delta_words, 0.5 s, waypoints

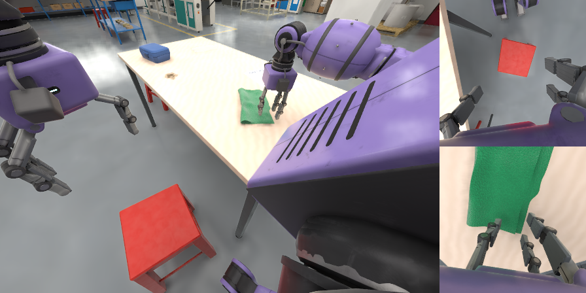R 199 369 526, -1 100 1, 100 1 3, 52. L -220 222 179, 0 100 0, -57 0 -82, 128. Camera 1166, 0 75 66, 100 0 0

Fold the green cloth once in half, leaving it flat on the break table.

R left 2 down 17 near 3 ccw 1 L right 0
